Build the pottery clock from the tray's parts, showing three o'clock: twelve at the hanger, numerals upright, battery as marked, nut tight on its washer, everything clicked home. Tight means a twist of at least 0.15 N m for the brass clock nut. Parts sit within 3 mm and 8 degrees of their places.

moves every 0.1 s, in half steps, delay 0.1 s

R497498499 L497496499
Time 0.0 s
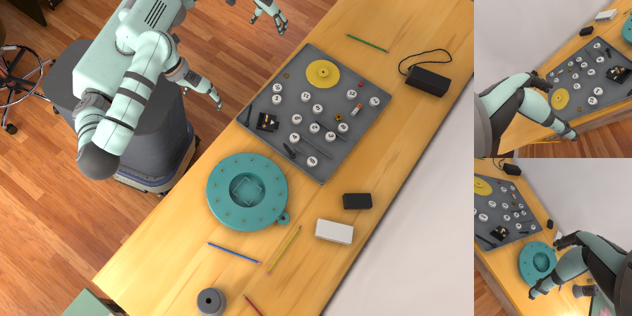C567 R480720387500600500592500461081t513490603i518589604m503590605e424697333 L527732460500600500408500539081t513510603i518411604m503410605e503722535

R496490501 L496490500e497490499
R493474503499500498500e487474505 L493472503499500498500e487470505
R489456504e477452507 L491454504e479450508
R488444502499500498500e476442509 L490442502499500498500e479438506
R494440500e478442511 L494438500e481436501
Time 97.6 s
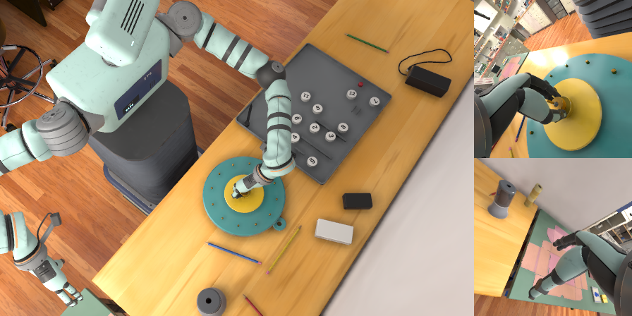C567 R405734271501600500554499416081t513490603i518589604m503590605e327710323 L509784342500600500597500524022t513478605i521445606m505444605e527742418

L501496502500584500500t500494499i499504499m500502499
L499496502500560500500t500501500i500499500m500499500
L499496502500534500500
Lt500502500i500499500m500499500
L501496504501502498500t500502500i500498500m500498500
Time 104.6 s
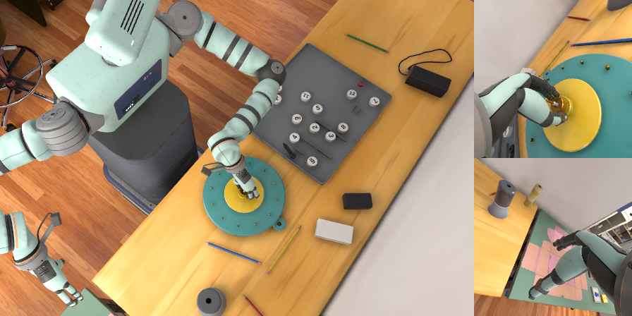C567 R405734271501600500554500416081t513490603i518589604m503590605e327709323 L509785342499600500414500551026t513481604i520443605m505442605e527743420

L499496502501438498500t500501500i500499500m500505500
L501496504499478498500m500502500
L501496504500520500500t501496499i500502499
L499498504500556500500t501490498i500505499m500504498
L499498502500586500500t500493499i500504499m500503498
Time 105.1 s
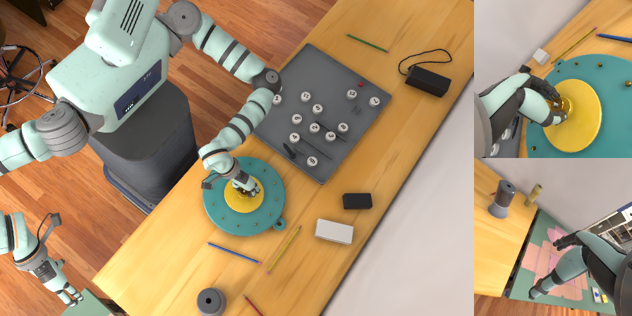C567 R405734271501600500554500416081t513490603i518589604m503590605e327709323 L509785342500600500411500546024t513480604i520444605m505444605e527744418

L499496502500600500500
L499496502500604500500t500493499i499504499m500503499
L498496501500606500500t500492498i499505499m500504498
L499496502500606500500t500490498i499506499m500505498
L501496502498606501500t500489498i499506499m500506498
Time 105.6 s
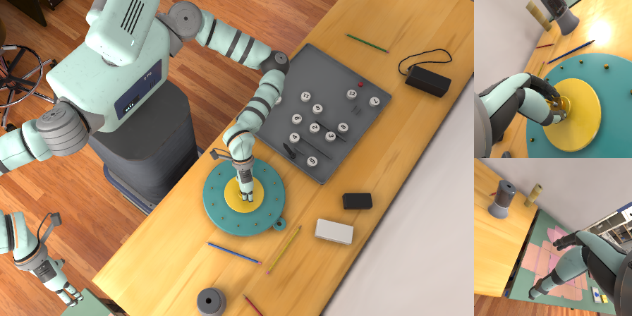C567 R405734271501600500554499416081t513490603i518589604m503590605e327709323 L509785342501600501489499599023t513479604i520444605m506444605e533743434

L501496502499604502500t500488497i499507498
L501496502501604502500
L501496502501604502500
L501496502501604502500
L501496502501606502500
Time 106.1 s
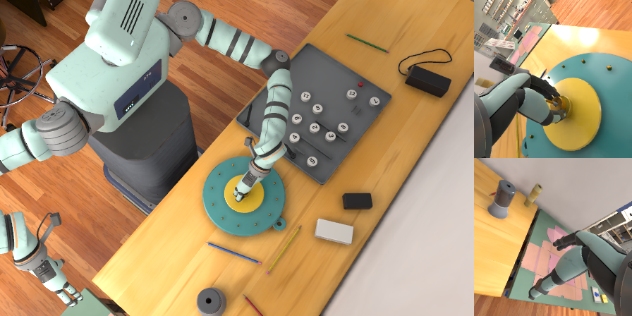C567 R405734271501600500554499416081t513490603i518589604m503590605e327709323 L509785342501600501577499564022t513479604i520444605m506444605e532741428

L499496502501606502500
L499494502500604500500t500490497
L499494502500586500500t500496499i500503499m500503499
L499494502500562500500t500501500i500499500m500499500
L499494502502536499500i500499500
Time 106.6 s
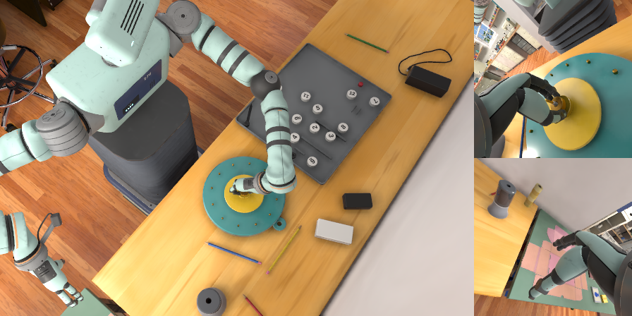C567 R405734271501600500554500416081t513490603i518589604m503590605e327709323 L509785342500600499599500485024t514480604i520443605m506443605e522737408

Lt500501500i500498500m500498500
Lt500502500i500498500m500498500
Lt500502500i500498500m500497500
Lt500502500i500498500m500498500
L499498502498488501500i500498500m500498500
L501498504498470501500i500498500m500498500
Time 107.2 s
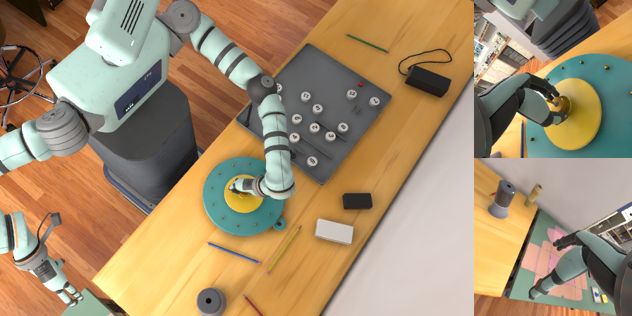C567 R405734271501600500554500416081t513490603i518589604m503590605e327709323 L509785342500600500598500480030t513482604i520440605m506440605e522737407

L501498504500442500500t499501500
L501498504500416500500
L501498504500402500500
L501498502498398501500
L499496502498398501500
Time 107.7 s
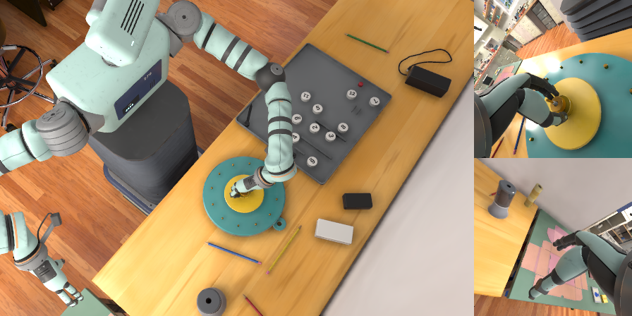C567 R405734271501600500554500416081t513490603i518589604m503590605e327709323 L509785342501600501588498548032t513483604i520438605m506438605e531741426

L499496502498398501500
L499498502498398501500
L499496502498400501500
L499496502498398501500e501504504
L499498502498398501500
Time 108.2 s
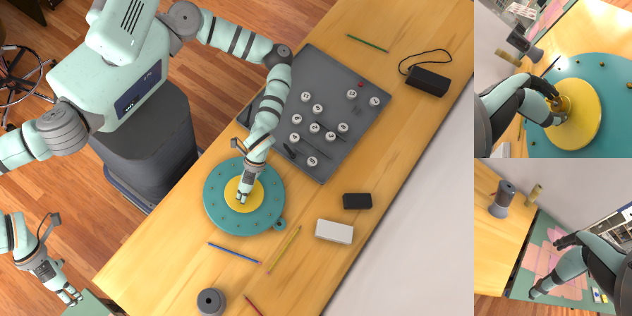C567 R405734271501600500554500416081t513490603i518589604m503590605e327709323 L509785343501600501510499599033t512483604i520438605m506438605e535739435

L500498500498398501500
L502496501498396501500m500501500
L502496501499396498500t500496500i500504500m500505500
L501496502499398498500
L501498502501416498500i500504500m500505500
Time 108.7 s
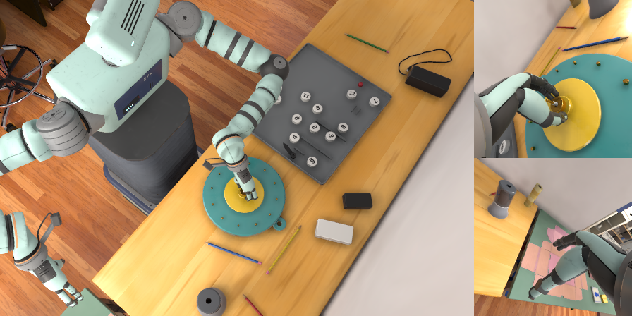C567 R405734271501600500554500416081t513490603i518589604m503590605e327710323 L509785342499600500424500565029t512482604i520440605m506441605e529741421

L501496502501442498500t500497500i500504500m500505500
L501496504502480499500t500502500i500504500m500505500
L501498504502518499500i500504500m499500500
L499498502500554500500t501496500i499500500m499502499
L499498502500582500500t501490498i499502499m499504498
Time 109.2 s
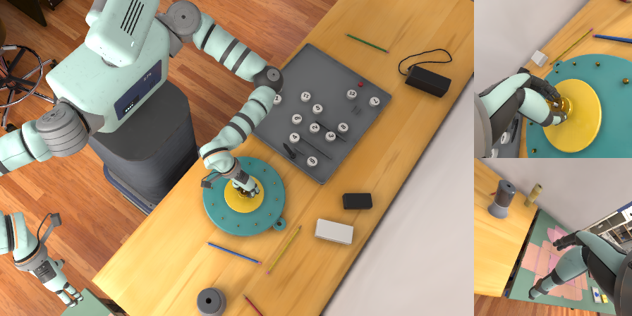C567 R405734271501600500554500416081t513490603i518589604m503590605e327710323 L509785342500600500412500547026t512482604i521445605m505444606e528742420

L499496502500598500500t502485497i499505498m500507497e529500569
L499496502500602500500t501486496i499507498m500507497
L501496502498604501500t500487497m500508497
L501496502498604501500i499507498
L501496502500602500500
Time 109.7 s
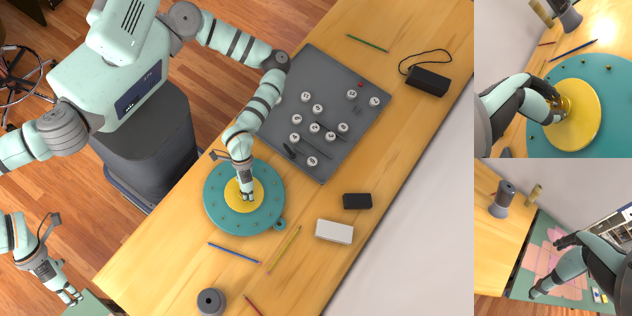C567 R405734271501600500554499416081t513490603i518589604m503590605e327710323 L509785342501600501485499599022t513479604i520444605m505445605e534740435

L501494502500600500500t500487497
L501496502501602502500
L501496502501602502500
L501494502501602502500
L501496502501604502500
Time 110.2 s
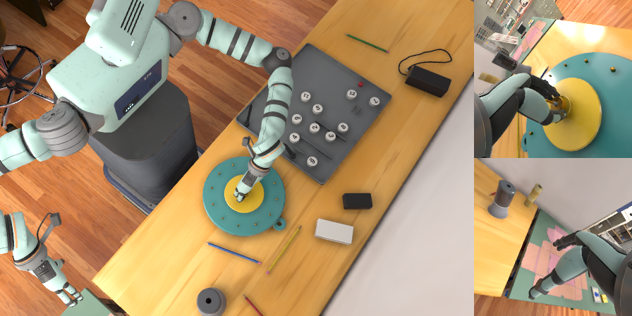C567 R405734271501600500554499416081t513490603i518589604m503590605e327710323 L509785342501600500572499569022t514479604i520444605m505445605e532739427

L499496502501604502500
L499494504500600500500t499489497m500507498
L499494504500584500500t499495499i500503499m500503499
L499494502502560499500t501500500i500499500m500500499
L499494502502534499500t500501500m500499500
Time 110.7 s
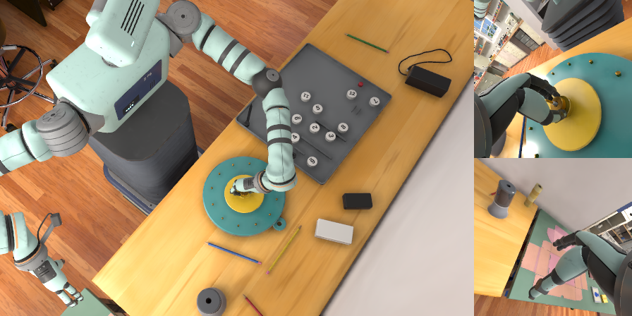C567 R405734271501600500554500416081t513490603i518589604m503590605e327710323 L509785342500600500599500489023t513479604i521444605m505444605e523736408

Lt500502500i500498500m500499500
L499496504499502498500t500502500i500498500m500498500
Lt500503500i500497500m500497500
Lm500497500
Lm500497500
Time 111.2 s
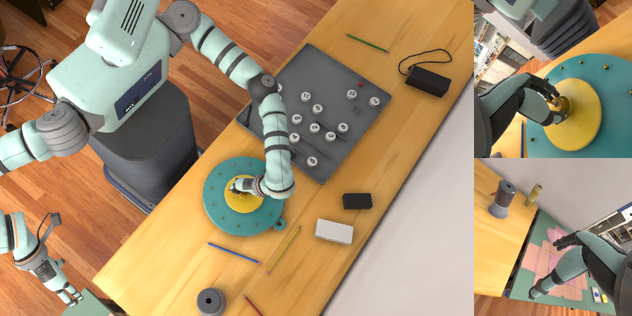C567 R405734271501600500554499416081t513490603i518589604m503590605e327710323 L509785343501600500598499479029t514482604i521440605m505441605e522736406

L501498502500488500500t499501500i500499500
L501498502500468500500
L499498502500442500500i500499500m500499500
L499498504498416501500
L501496504498402501500
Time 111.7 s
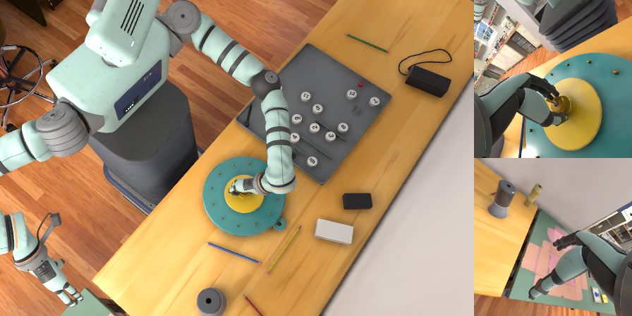C567 R405734271501600500554500416081t513490603i518589604m503590605e327710323 L509785342501600501599499512033t513484604i521438605m505438605e528739417

L501496502498398501500
L501496502498398501500
L499496502498398501500
L499498502496398501500
L499498502496400501500
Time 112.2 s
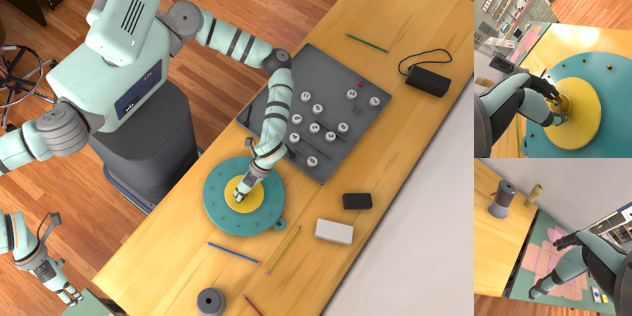C567 R405734271501600500554500416081t513490603i518589604m503590605e327710323 L509785342502600501546498589033t513484604i521438605m505438605e535737434

L499496502499400502500
L501496502499398502500
L501498502498396501500
L501496502499396498500t500499500i499501500m500501500
L501496502499398498500t500495500i499504500m500505500
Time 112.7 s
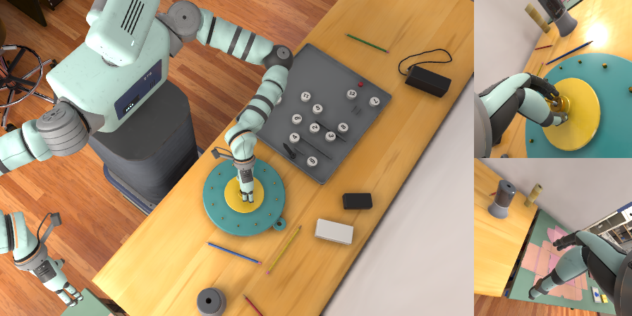C567 R405734271501600500554500416081t513490603i518589604m503590605e327710323 L509785343499600500454500589033t513484604i520438605m505438605e533738428

L501496502499398498500
L502496501501416498500t500496500i500504500m500505500
L501496502501442498500t500501500i500504500m500499500
L501498502502478499500i500504500
L501498502502518499500i500504500
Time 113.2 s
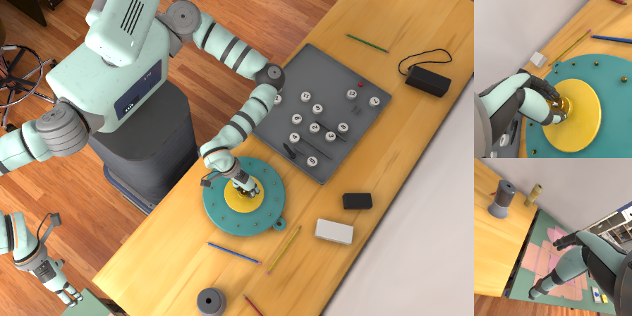C567 R405734271501600500554500416081t513490603i518589604m503590605e327710322 L509785342501600500406501535026t513481605i520443605m505442605e527737415

L499498504500554500500t501494499i500501500m500504499
L499498504500582500500t501490498i500502499m500506498
L499496502500598500500t500490498i499503499m500506499
L501496502500604500500t500490498i499506498m500504499
L501496502500604500500t500489498i499507498m500505499
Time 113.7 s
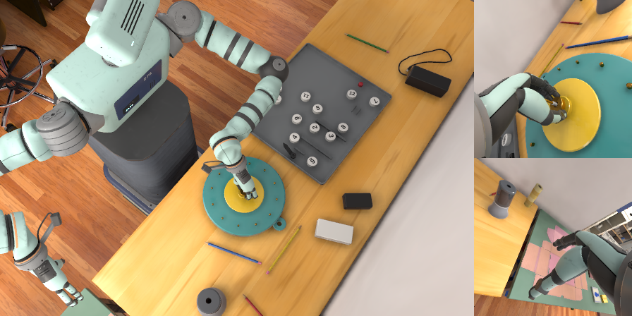C567 R405734271501600500554499416081t513490603i518589604m503590605e327710323 L509785342501600501456499590023t513479604i520444605m505444605e533740430

L501496502498604501500t500487497m500506498
L501496502499604502500i499508498
L501496502499602502500
L502496501498602501500
L501496502500602500500
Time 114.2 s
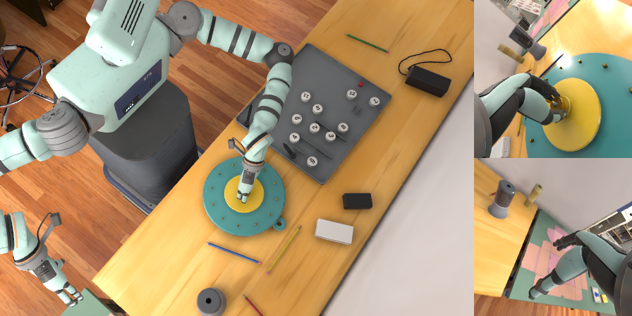C567 R405734271501600500554499416081t513490603i518589604m503590605e327710323 L509785342501600501541499591022t514479604i520444605m505444605e535737433

L501496502500602500500
L501496502501604502500
L501496502501604502500
L499496502500602500500t499489497i499507498m500505498
L499496502500584500500t500495499i500503499m500502499
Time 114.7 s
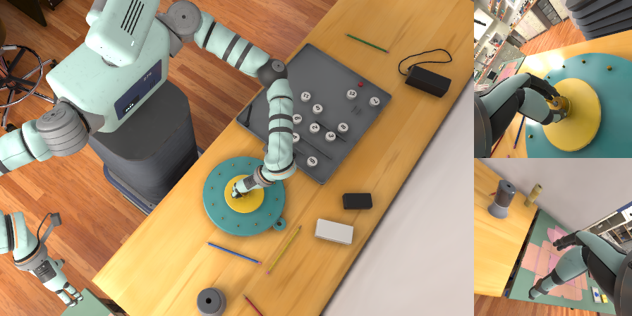C567 R405734271501600500554500416081t513490603i518589604m503590605e327710323 L509785343500600500600500508022t514478604i520443605m505444605e526737414

L499496502500560500500t500501500i500499500m500499500
L499494502499534498500t500501500i500499500
Lt500502500i500498500m500498500
L499496504t500502500i500498500m500498500
L499498504500500500500t500503500i500497500m500496500
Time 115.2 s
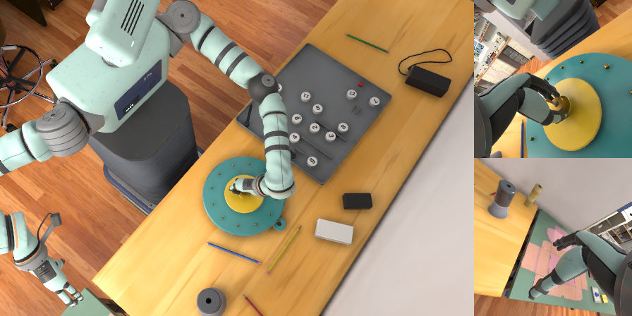C567 R405734271501600500554500416081t513490603i518589604m503590605e327710323 L509785343501600500598499479027t514481604i520441605m505441605e522735406

Li500497500m500497500
Lt499502500
L501496502500496500500m500499500
L501498502500480500500
L499498502500456500500
